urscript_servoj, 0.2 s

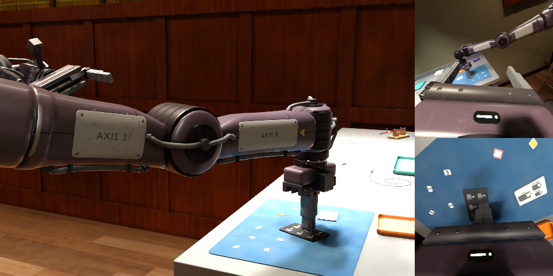R joints 74 17 6 17 -36 -92 125, 699 -380 15, 0 0 -100, 96 -29 0, 0. L joints 74 54 -62 96 -33 53 -132, 520 45 280, -10 -99 -7, -92 12 -38, 110. Torso joints 646. Camera -146 -679 340, 83 53 -17, 54 -84 0
servoj([1.2969, 0.2971, 0.1004, 0.2922, -0.6305, -1.6045, 2.1795]) # right
rq_move(255) # right
servoj([1.2895, 0.9453, -1.0898, 1.6788, -0.5771, 0.9241, -2.2961]) # left
rq_move(0) # left
set_torso([0.646])

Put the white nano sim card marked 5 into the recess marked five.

servoj([1.2941, 0.2975, 0.1026, 0.2964, -0.6349, -1.6062, 2.1836]) # right
